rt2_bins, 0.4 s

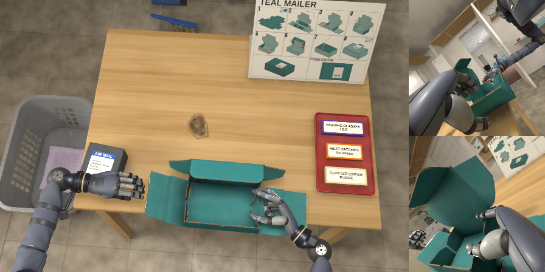R 412 -119 816, 5 99 -10, 100 -4 9, 61, tips 17 31 126, 24 105 125, 8 108 125, -10 40 66, -22 39 59. L 428 253 848, -3 -72 -69, 3 69 -72, 55, tips 16 -12 125, 21 -82 125, 4 -82 125, -12 -82 121, -27 -84 109. Base. Camera 95 11 2124, 39 3 -92, 5 -100 -1

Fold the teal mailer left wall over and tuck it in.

0 129 128 130 128 136 128 91 128 128 128 128 128 128 128 128 128 128 128 128 128 128 128 128 128 128 128 128 128 111 128 128 128 128 128 128 128 128 128 128 128 128 128 128 128 128 128 128
